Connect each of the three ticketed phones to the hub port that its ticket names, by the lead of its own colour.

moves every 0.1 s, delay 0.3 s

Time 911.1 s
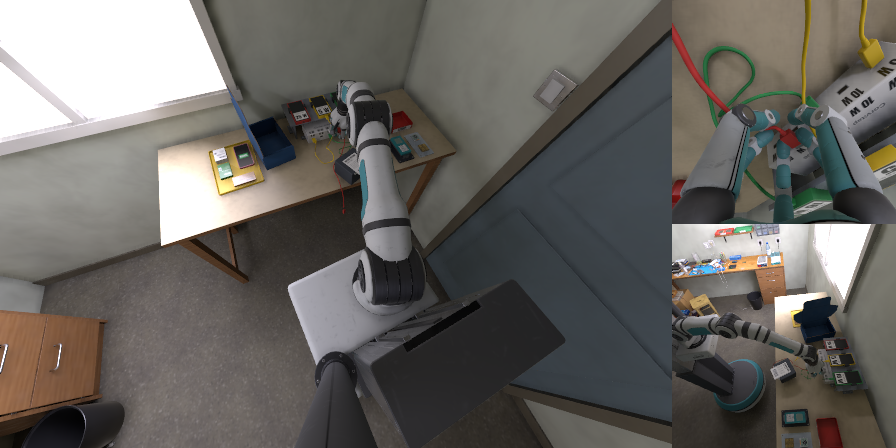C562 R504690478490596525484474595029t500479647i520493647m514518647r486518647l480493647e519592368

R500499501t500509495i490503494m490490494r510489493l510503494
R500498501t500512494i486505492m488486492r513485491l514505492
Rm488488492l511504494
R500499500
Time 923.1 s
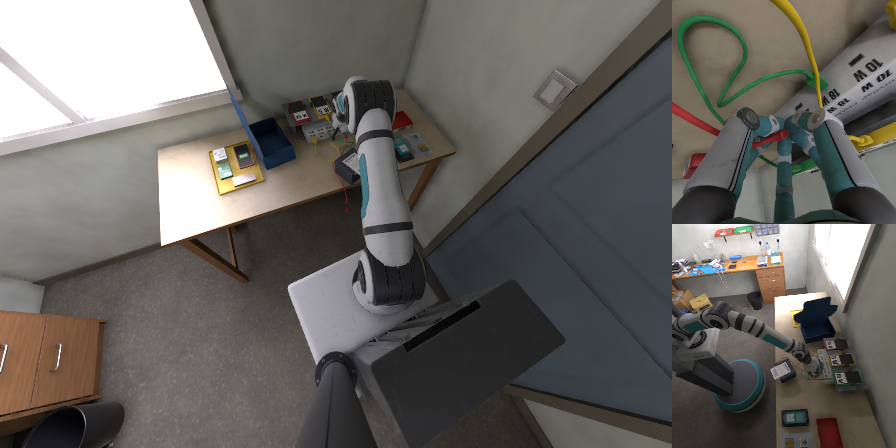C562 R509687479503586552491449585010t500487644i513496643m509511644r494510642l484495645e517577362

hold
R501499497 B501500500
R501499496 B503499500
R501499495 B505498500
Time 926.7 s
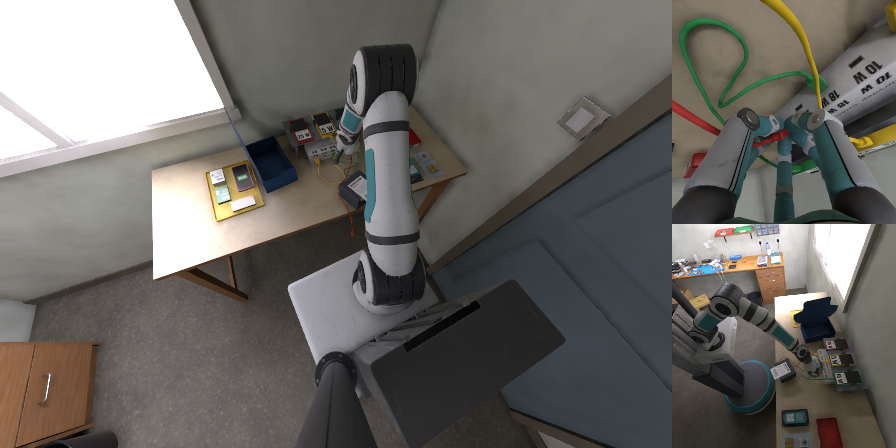C562 R513687447503586551491449586010t500487644i513496643m509511644r494510643l484495645e519556348

R504505497497502502500
R505507497495504503500
R504509497494505505500
R504510496493505506500
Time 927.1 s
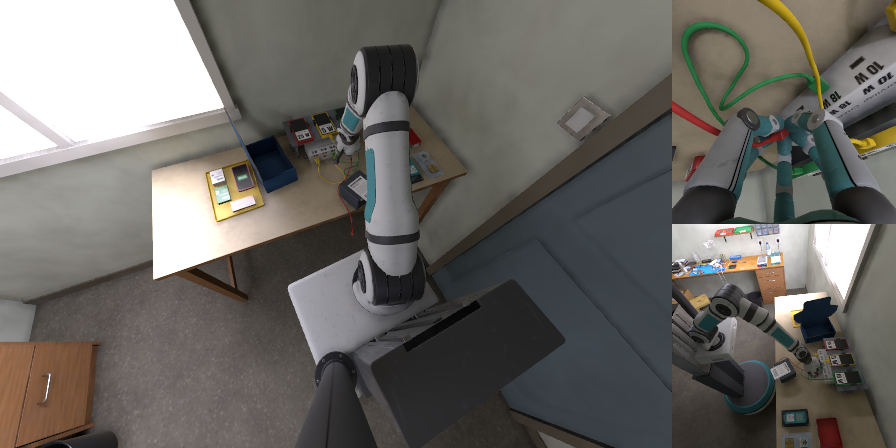C562 R513688446502587550493451587010t500487644i513496643m509511644r494510643l484495645e520556349

R505510496493505506500
R504509497494505505500
R503509498495505504500
R503508498495504503500
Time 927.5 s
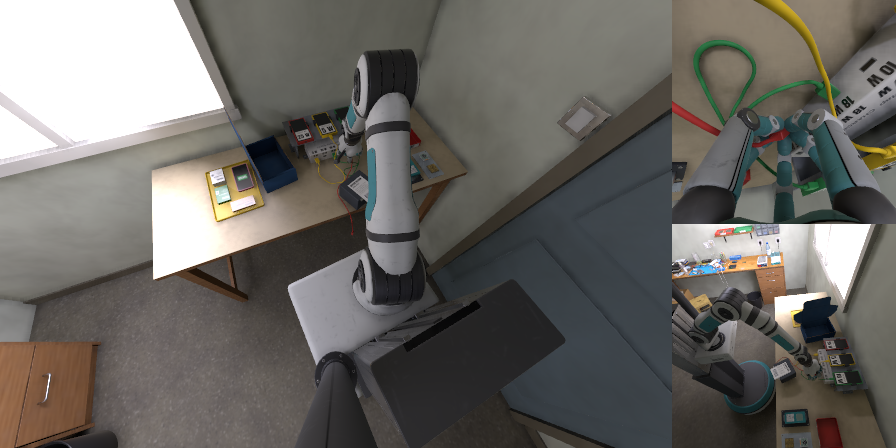C562 R515692445500591541502459591010t500487644i513496643m509511644r494510643l484495645e521559351

R503506499496504503500
R503506499497504502500
R502504499498503502500
R501502499i491502495m493492494l513504493
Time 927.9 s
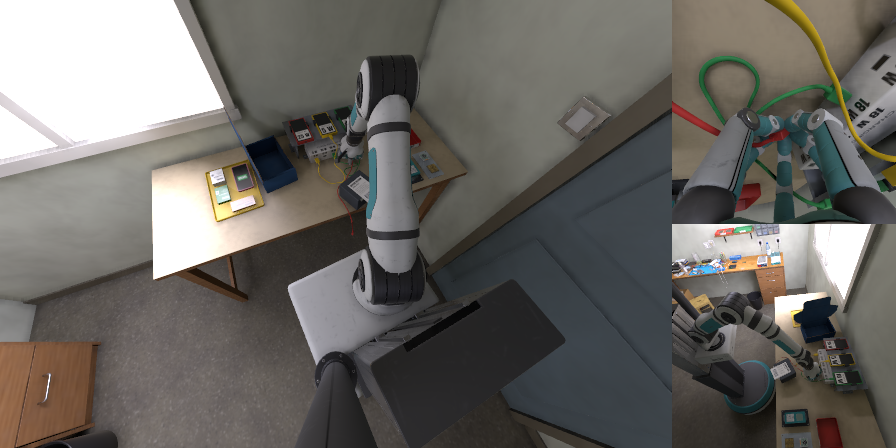C562 R516697444497594534512467594010t500487644i513496643m509511644r494510643l484495645e523563354

R501500499499502501500t500500499i497500498m497497497r500499498l507502496
R501499498499503501500t500490502i508497502m503507501r493508502l496498500
R501499498499503502500t500483503i516495504m508513503r489514504l488495502
R501499498500503502500t500483502i517494503m509514503r488515504l486495502
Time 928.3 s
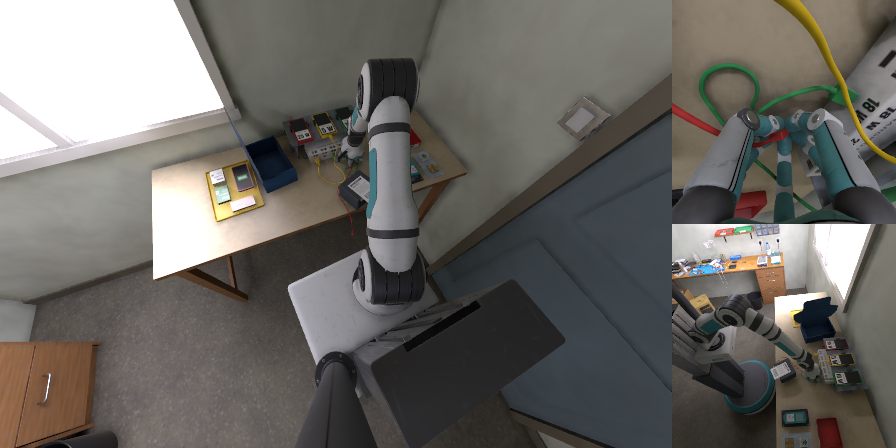C562 R517698444496595531516470594010t500487644i513496643m509511644r494510643l484495645e523564355

R501499498500504502500t500487501i511496502m507510502l489496502
R500500497499504502500t500489502m503504501r495507502l495498501
R500500497499503502500t500491502r497505501
R500500497499503502500
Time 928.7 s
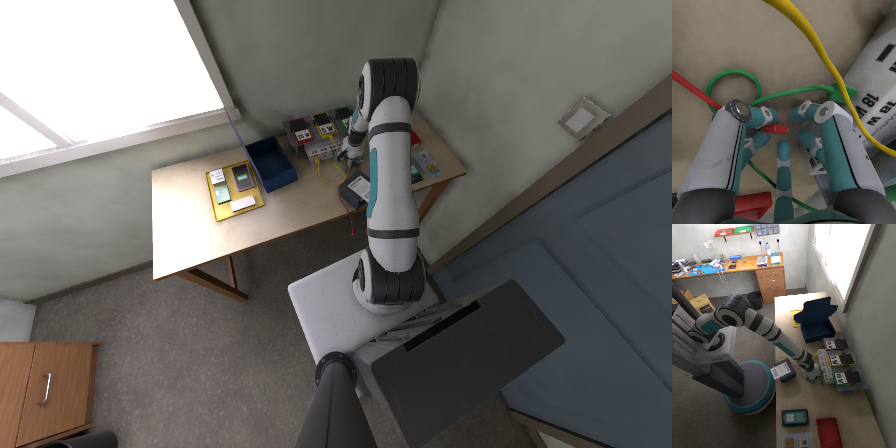C562 R517698444495595531520470593039t500473645i527491646m517523646r484522646l473491646e524564355

R500501497499504502500t500493502
R500501497499504502500t500500501i495502498m497495498r503494498l505502498
R500501497499503502500t500507498i488504495m492489494r509487494l513504494
R500501497499503501500t500513495i481506491m488483490r513481490l520506490
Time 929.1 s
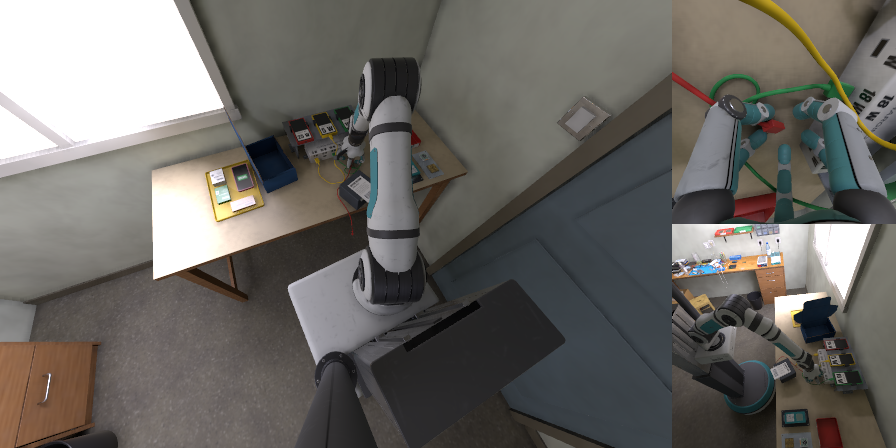C562 R517697443494595530527473592049t500468645i529490647m518525647r481528647l471490647e524563355

R501500498500502501500t500512495i484505492m490486492r511484492l517505492
Rt500503500i497501500m498498500r502497500l503501500
Rt500493504i509497506m505507506r493509507l492497506
Rt500493504i508497505m505507505
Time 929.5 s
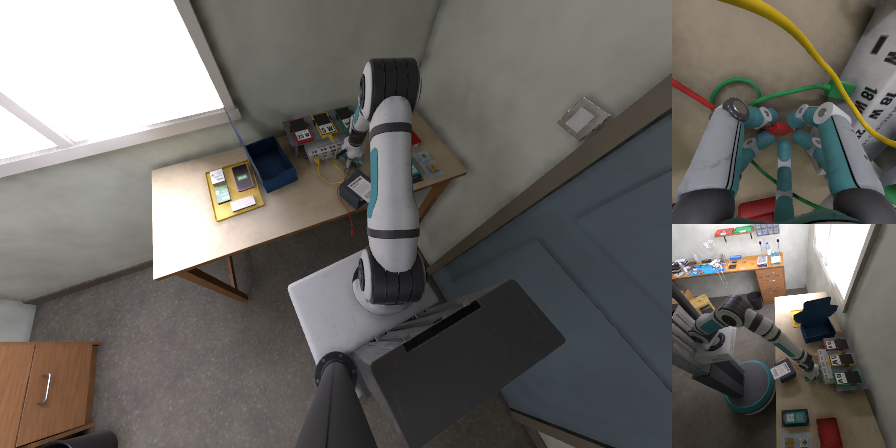C562 R517698443493596529531474592018t500478642i515495640m509512640r492512639l485496640e524563355

Rt500496502r495506504
Ri503499501r498503501
Rt500499501
Ri501500501
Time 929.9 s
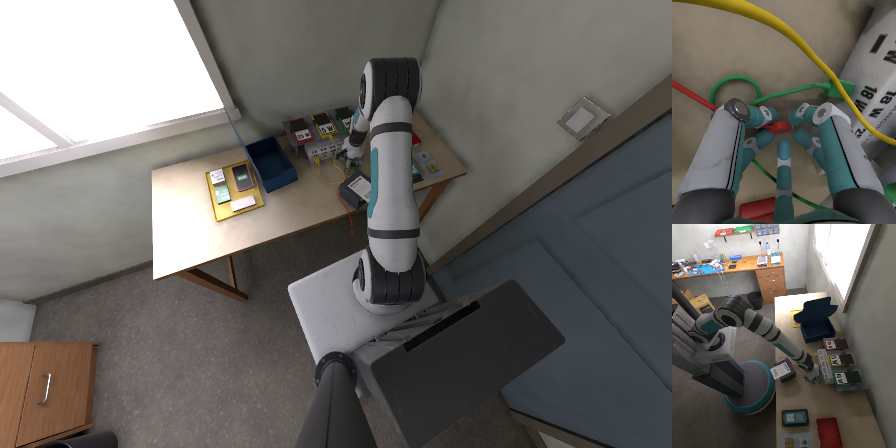C562 R517698443493595529531474591032t500473645i522493645m513518645r487519645l479493645e524563355

hold
hold
hold
Ri499500500
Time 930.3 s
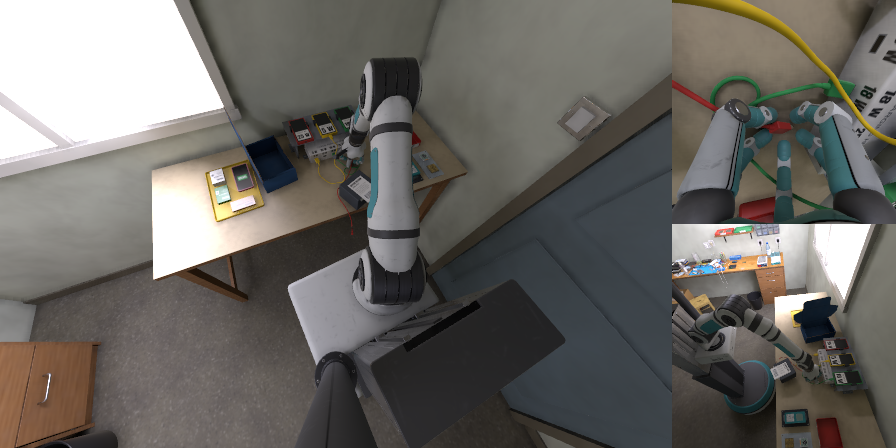C562 R517698443493595529531474591034t500473646i524492646m514519646r486520646l478493646e524563355

hold
R500499499500500501500i500500499
R501497500501499504500t500496501i503499500m503504501r498503501l496498501
R501497500502498507500t500494501i507498501m505507501r495506501l492497501
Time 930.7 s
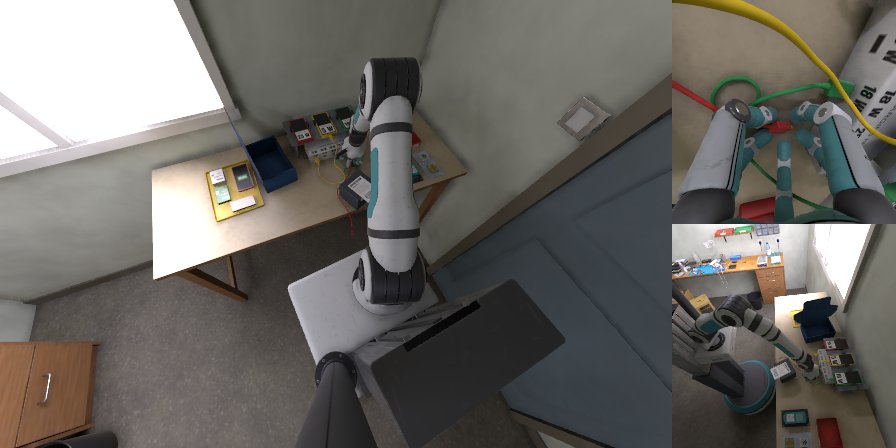C562 R517698443493595529531474592034t500473646i524492646m514519646r485520646l478493646e524563355

R502497500502498509500t500494501i508497501m506508501r495507501l491497501
R501498500502497511500t500495500r495506500l492497500
R500498500502497512500t500496500i504499500r496505500l494498500
R500498499501498511500
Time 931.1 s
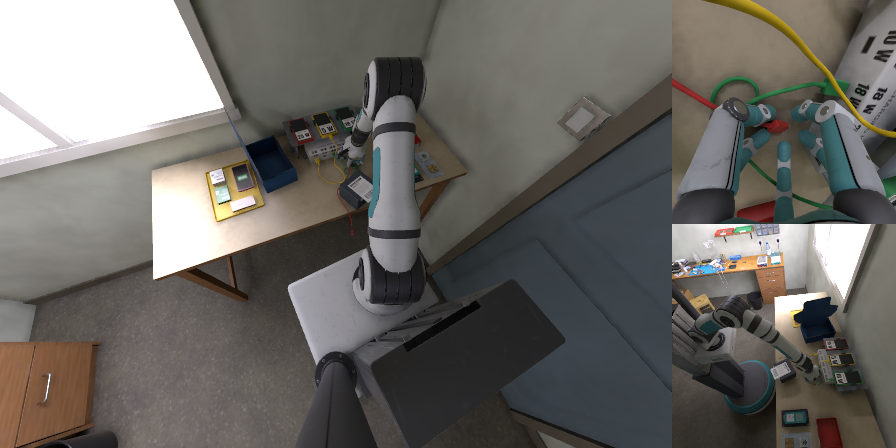C562 R517697443486594530531475592043t500469647i527491646m517523646r483523646l473491647e526563355

R499498499501498509500
R499498499501498507500l497498501
R499498498501499505500t500501500
Rl498499501
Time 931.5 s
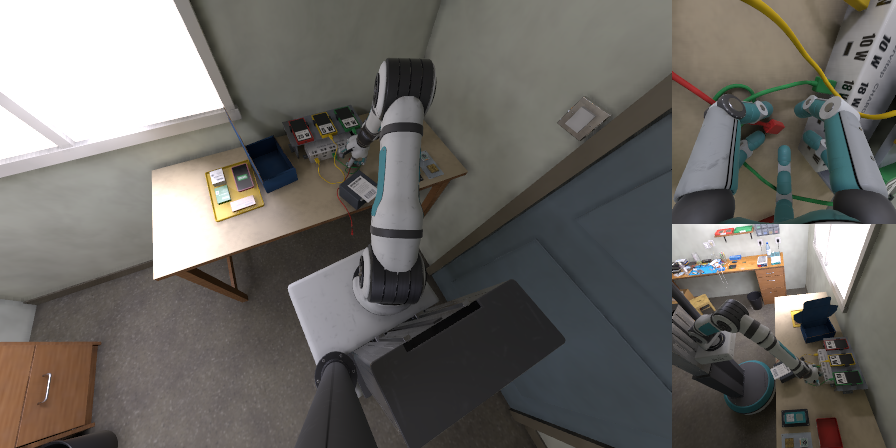C562 R516696443469590532532478592054t500465647i532490647m520528647r479529646l467490646e532564355

hold
R500499499500500501500r500499501l500499501
Rl500499500
Rr500498500
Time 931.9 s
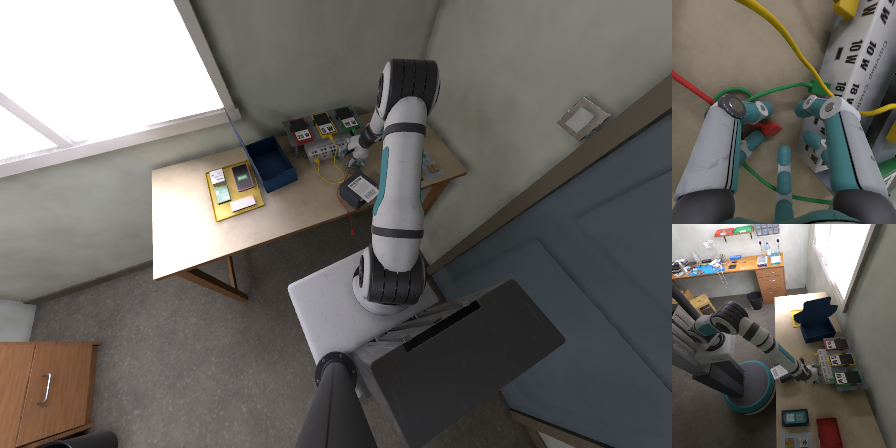C562 R516696443465588532532479593054t500466647i532490647m520528647r479529646l466490647e533564355

R500500499l500499500
Rl500499500
Rr500499500l500499500
hold
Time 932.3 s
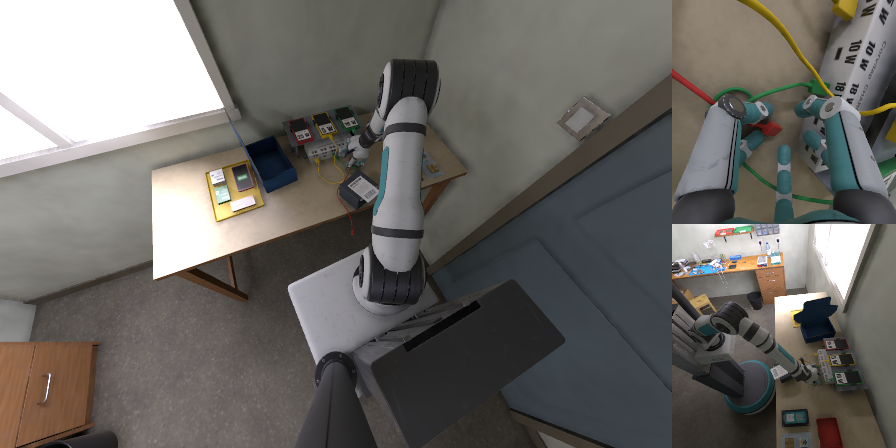C562 R516696443464588532532479593053t500466647i532490647m520528647r480528647l467489647e533564355

Rt500503500i497501500m498497500r502497500l503501500
R500499499498501499500t500505500i495502500m497496500r503496500l504502500
R500499498497501498500t500505500m497496500r503496500l504502500
R499499498495502498500i496501500m498497500l504502500
R499498497493503497500t500513495i482505492m489485492r511485492l517505493
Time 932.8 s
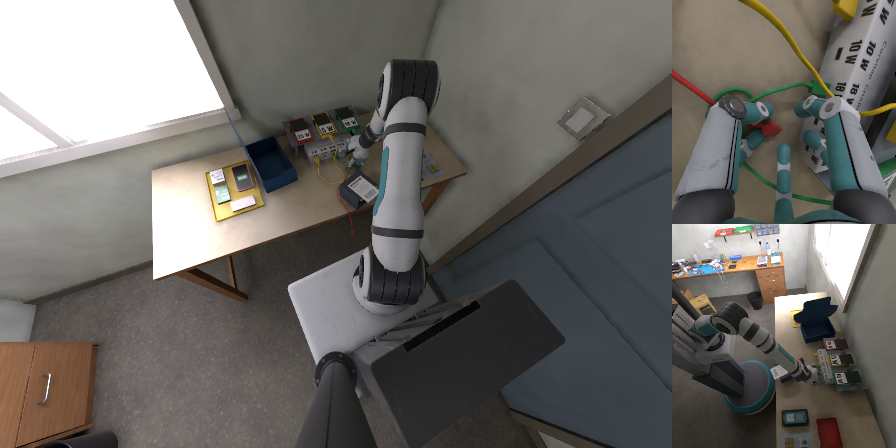C562 R516696443465588531532480593047t500469647i530490647m519526647r481525647l469490646e533564355

R500498496491504496500t500524487i468510480m480472480r520473480l532510481
R500498496489504495500t500523487i470510480m481474480r519474480l530509481
R499498496488504494500t500509496i488504494m493490494r507490494l513504493
R499498495488504493500t500498503i500502502m500502503r499503504l504499500
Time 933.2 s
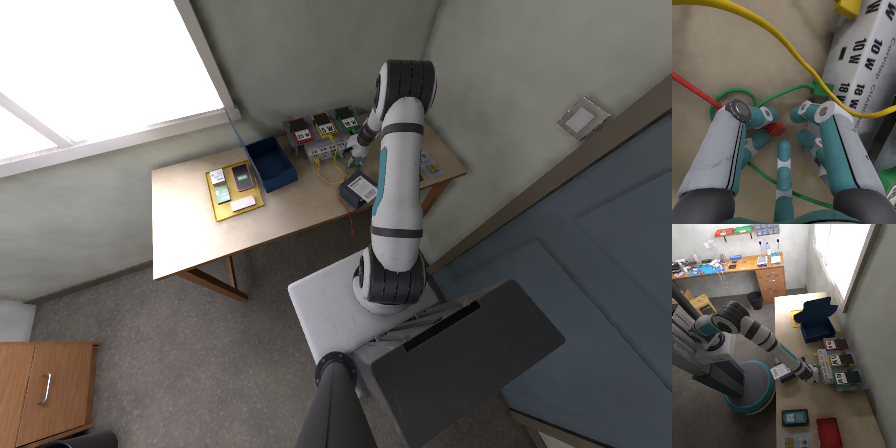C562 R516696442470593523535488593015t500482642i514495640m508512640r492511640l484495641e531565356

R499499494488503492500t500491506i508500506m505509507r494510508l496496503
R499499494488502493500t500489506i513498507m507512508r492513509l492495505
R500498494489502494500i510498505m506509506
R500497495492501495500
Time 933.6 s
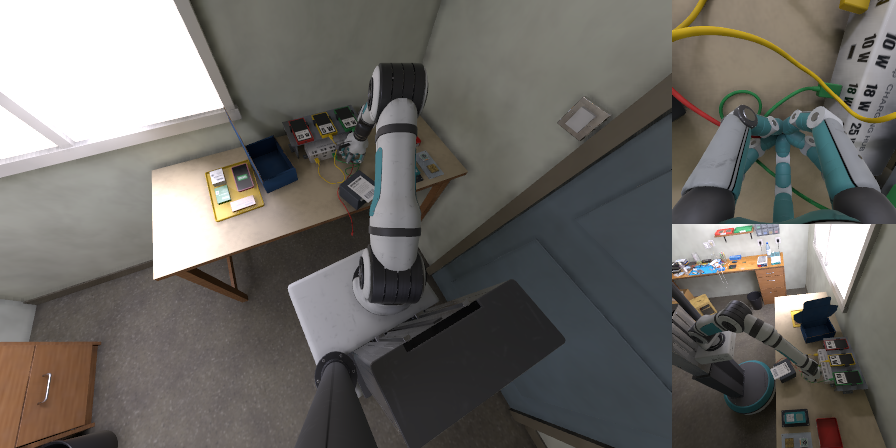C562 R515696439481598508539501592008t500486642i512495641m507509640r493508640l485496642e528567357

R500498497496500497500t500499501r499502501
hold
hold
R500499499499498500500
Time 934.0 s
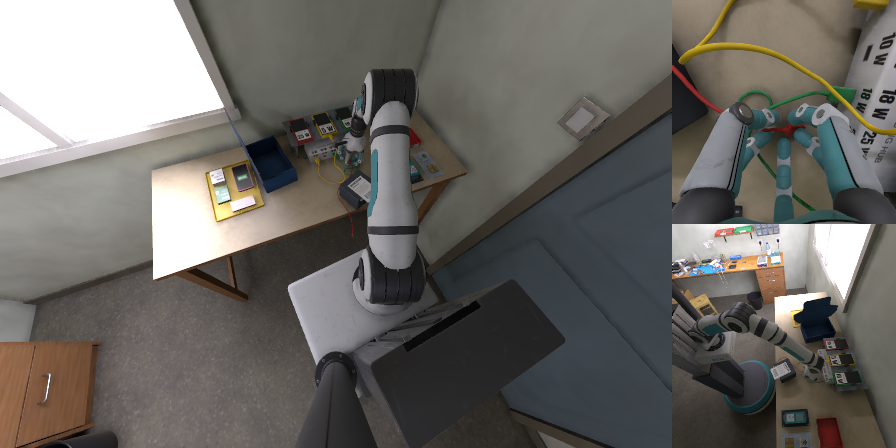C562 R516695437488599496541509591028t500478646i521493646m513517646r487518646l478493646e526570359

R499498498498495499500t500498500i502500500m501502500r499501500l499500500
R498498498497492498500t500495501i505499501m503504501r497504501l496499501
R497498497496490497500t500493501i507498501m504506501r496506501l495498501
R497497497495489497500t500493501r496506501l495498501
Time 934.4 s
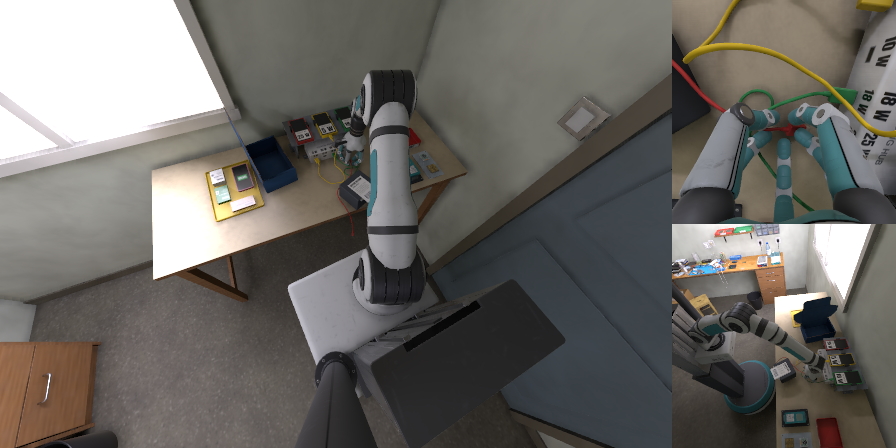C562 R515695437489599494538510592028t500478646i522493646m513518646r487518646l477493646e525571360

R497497497495489497500t500495500l497499500
R498497498496491498500t500496500m501502500
R499498498497494498500
R500498498499497499500
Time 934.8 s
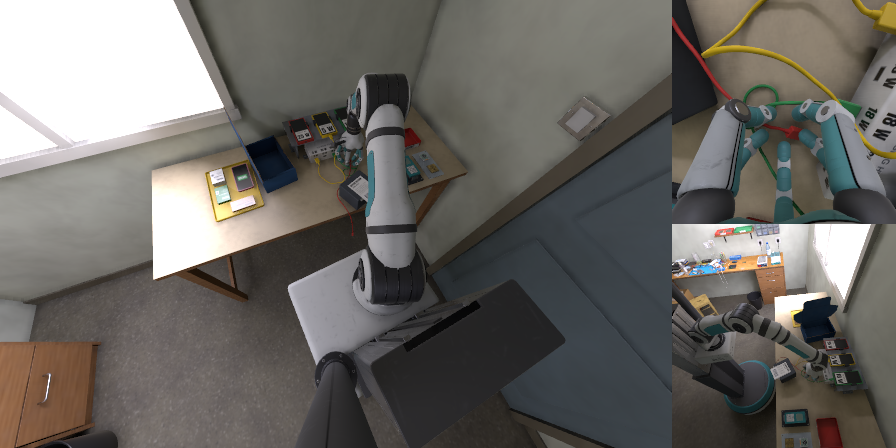C562 R514694436494599486524515596042t500471647i528491647m517523647r483524647l472491647e523574361

hold
hold
hold
hold
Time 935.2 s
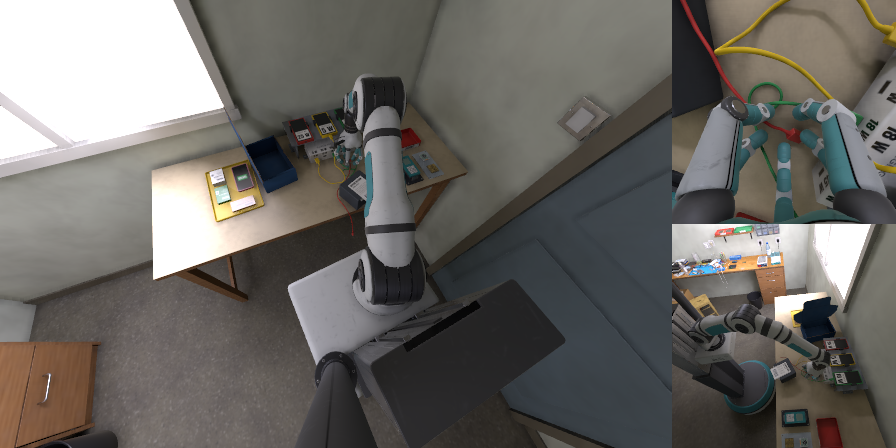C562 R514694436497599483519517597045t500469647i528491647m517524647r482524647l472491647e522575361

R500500499t500501500
R500501499
R500503498500501501500
R500504498
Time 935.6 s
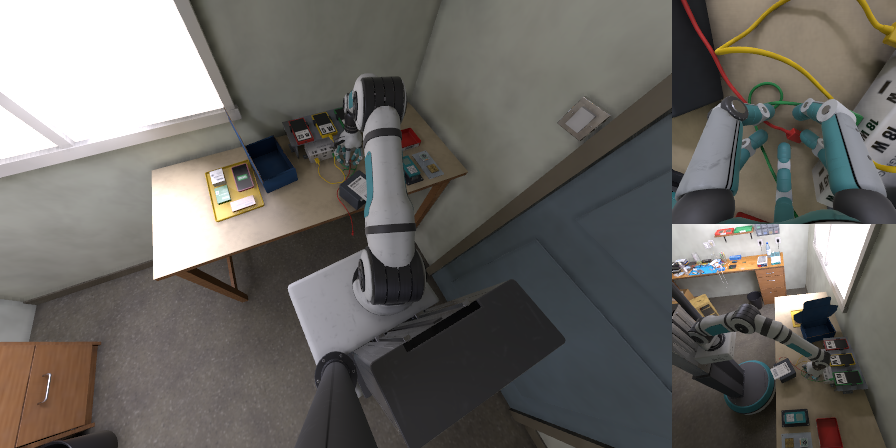C562 R514694436497599483519517597045t500469647i528491647m517524647r482525647l472491647e522575362

R500504498500501501500
R499504497500502501500
R500503497
R500502498
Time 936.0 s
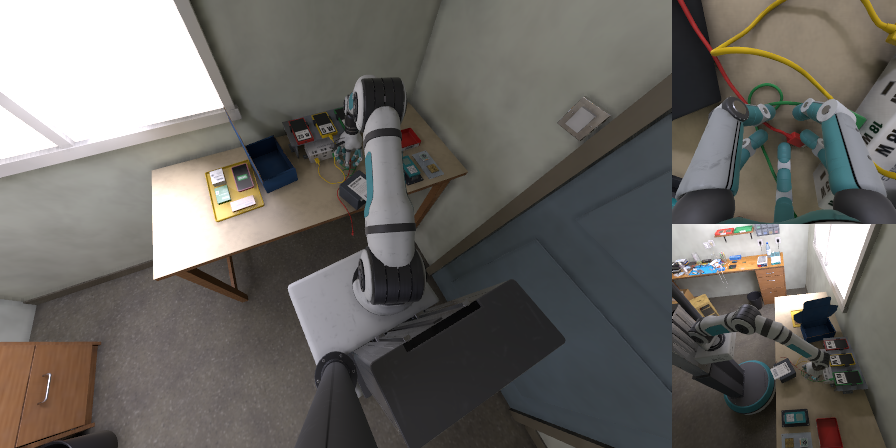C562 R514696436495599483519517597044t500470647i528491647m517524647r482525647l472491647e522576362

Ri500499500
hold
hold
R501501499501500501500
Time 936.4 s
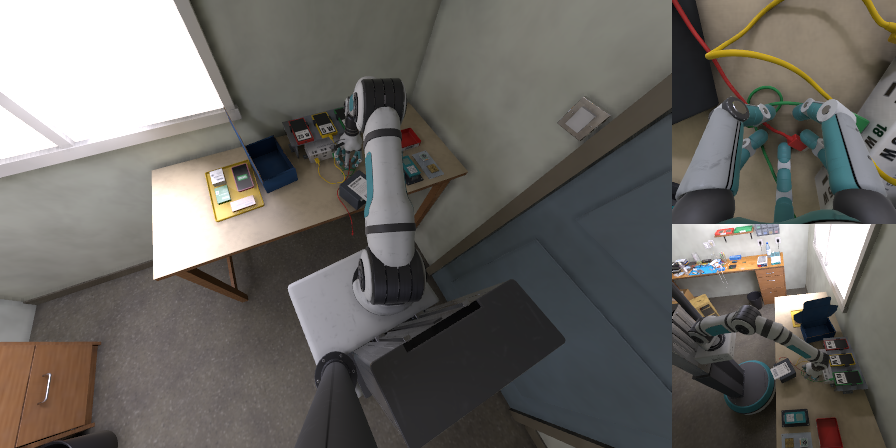C562 R514697435495598483521517596044t500470647i529491647m517524647r482525647l472491647e522576362

R501502499503500501500t500502500i498500500m499498500r501498500l502501500
R501502500503500501500t500505500i495502500m497495500r503495500l505502500
R500501500503500500500t500508500i491503500m495492500r505492500l508503500
Rt500510500i489503500m493491500r507491500l510503500
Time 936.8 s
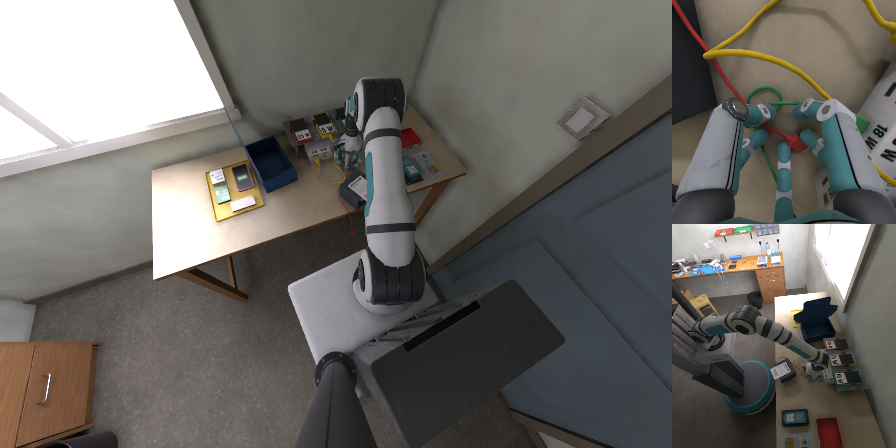C562 R514698435494599485521516597044t500470646i528491647m517524647r482524647l472491647e523576362

R500500500501500500500t500511500i489503500m496495499r501500499l511503500
R501499501t500505500i494502500m494494499l505502500
R501499501t500503499i497501499m495496498r502501498l503501499
R501499501t500503498i495502497m493493496r509492497l505502497
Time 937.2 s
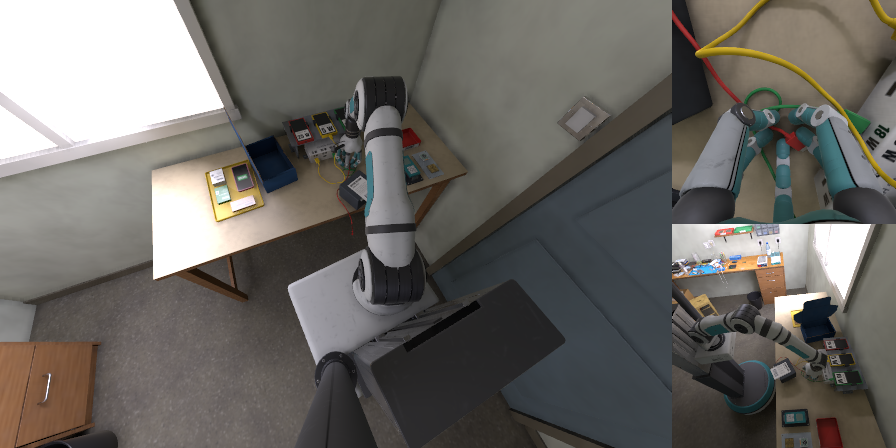C562 R514698436494599488521513597027t500481647i518494647m515517648r485518648l481494647e523575362

Rt500504498i494502496m493493495r510490497l506502496
R500500500
R500500500t500502499
hold
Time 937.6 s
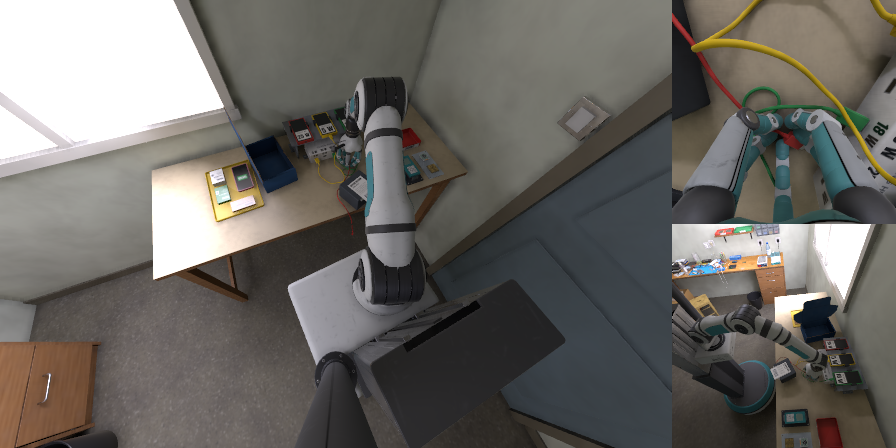C562 R514698436494599488521513597022t500485646i513496646m514513647r485517647l485495646e523575362

R501499500m492497497l503501499
hold
hold
hold
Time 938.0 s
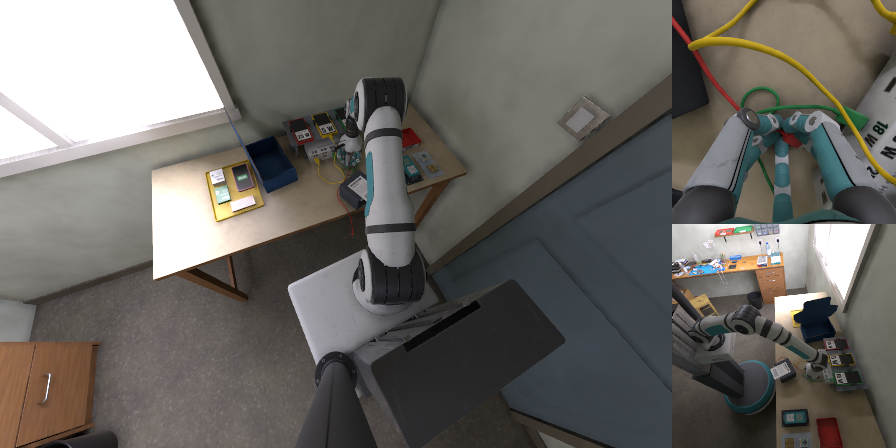C562 R514698437494599488521513597020t500485645i510497643m514511646r486514647l487496645e523576362

hold
hold
hold
hold
R500499500501500500500
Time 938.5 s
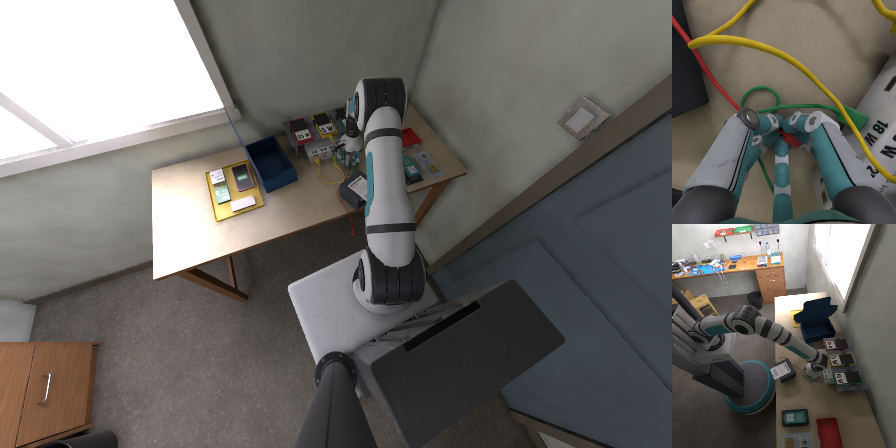C562 R514698437494599488521513597020t500485646i510497643m514511646r486514647l487496645e523576362

R500499500502499500500
R500498499503497500500
R500497498504496499500
R499496499505495499500
